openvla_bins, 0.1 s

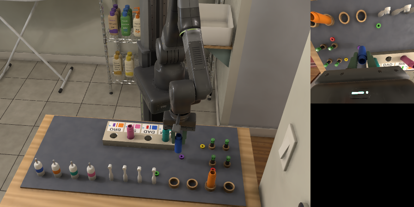R 85 133 1232, 1 76 65, -99 -6 9, 26. Base. Camera 1026, 0 -76 -65

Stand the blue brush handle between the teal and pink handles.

112 120 137 128 128 128 0 128 128 128
